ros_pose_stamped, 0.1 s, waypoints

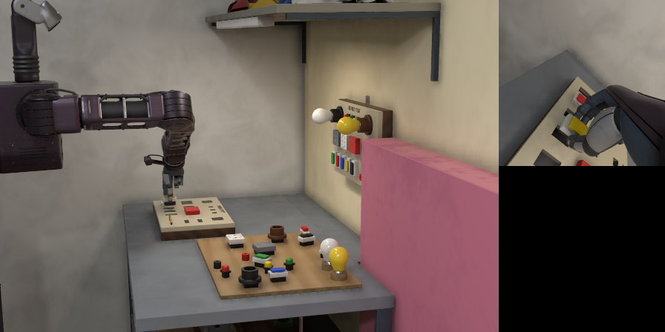R 457 126 83, 0 0 -100, 20 98 0, 20, tips 12 22 104, 20 54 105, 6 54 105, -9 36 47, -18 35 43. Base. Camera -125 -1904 564, 38 91 -18, 92 -39 -2
pose: {position: {x: 0.4574, y: 0.1262, z: 0.0825}, orientation: {x: 0.100, y: 0.995, z: -0.001, w: 0.002}}
gripper: {position: 0.0196}
thumb: {thumb_x: 0.0123, thumb_y: 0.0215, thumb_z: 0.1044}
index: {index_x: 0.0204, index_y: 0.0535, index_z: 0.1053}
middle: {middle_x: 0.0056, middle_y: 0.0540, middle_z: 0.1054}
ring: {ring_x: -0.0086, ring_y: 0.0355, ring_z: 0.0467}
little: {little_x: -0.0183, little_y: 0.0347, little_z: 0.0425}
base: {forward: 0.0000, left: 0.0000, turn_left: 0.000}

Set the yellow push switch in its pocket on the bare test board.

pose: {position: {x: 0.4577, y: 0.1254, z: 0.0822}, orientation: {x: 0.102, y: 0.995, z: -0.001, w: 0.003}}
gripper: {position: 0.0054}
thumb: {thumb_x: 0.0137, thumb_y: 0.0324, thumb_z: 0.1015}
index: {index_x: 0.0188, index_y: 0.0484, index_z: 0.1043}
middle: {middle_x: 0.0053, middle_y: 0.0484, middle_z: 0.1034}
ring: {ring_x: -0.0089, ring_y: 0.0349, ring_z: 0.0473}
little: {little_x: -0.0177, little_y: 0.0337, little_z: 0.0434}
base: {forward: -0.0001, left: 0.0001, turn_left: 0.000}
